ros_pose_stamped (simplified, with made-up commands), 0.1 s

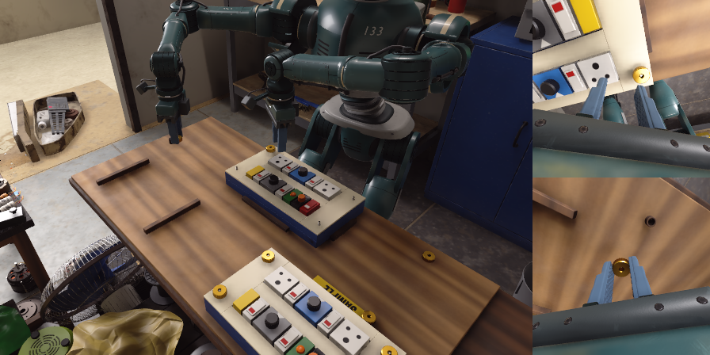R 428 -344 71, 1 0 -100, -88 -47 -1, 23. L 324 -69 98, 1 1 -100, -66 -76 -2, 39. Base. Camera 1070 424 672, -64 -46 -61, -58 81 0
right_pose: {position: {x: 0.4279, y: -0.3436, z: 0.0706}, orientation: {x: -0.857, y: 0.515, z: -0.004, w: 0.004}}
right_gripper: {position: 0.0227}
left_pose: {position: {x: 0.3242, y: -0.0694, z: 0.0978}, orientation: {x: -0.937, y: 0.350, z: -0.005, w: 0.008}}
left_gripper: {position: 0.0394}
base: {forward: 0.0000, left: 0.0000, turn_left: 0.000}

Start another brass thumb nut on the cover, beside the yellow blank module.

right_pose: {position: {x: 0.4289, y: -0.3064, z: 0.1001}, orientation: {x: -0.941, y: 0.338, z: -0.004, w: 0.002}}
right_gripper: {position: 0.0000}
left_pose: {position: {x: 0.3330, y: -0.0171, z: 0.1031}, orientation: {x: -0.989, y: 0.146, z: -0.005, w: 0.007}}
base: {forward: -0.0001, left: 0.0000, turn_left: 0.000}
